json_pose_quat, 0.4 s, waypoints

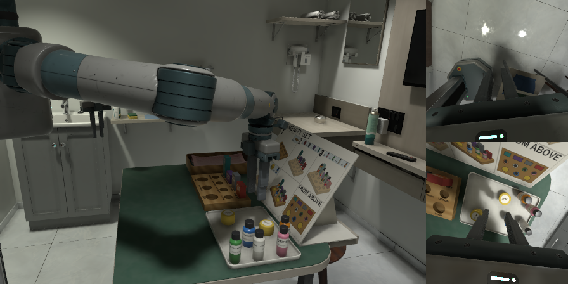R 577 -503 133, 0 0 -100, -19 -98 0, 44. L 380 375 133, 0 0 -100, 100 4 0, 22. Base. Camera -17 -1094 525, 57 77 -28, 81 -59 2
{"right": {"position": [0.577, -0.503, 0.133], "rotation": [0.002, -0.995, 0.097, 0.000], "gripper": 0.044}, "left": {"position": [0.380, 0.375, 0.133], "rotation": [0.000, -0.693, -0.721, 0.002], "gripper": 0.022}, "base": [0.000, 0.000, 0.000]}

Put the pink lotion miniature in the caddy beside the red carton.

{"right": {"position": [0.559, -0.615, 0.112], "rotation": [0.000, -0.997, 0.075, 0.000]}}
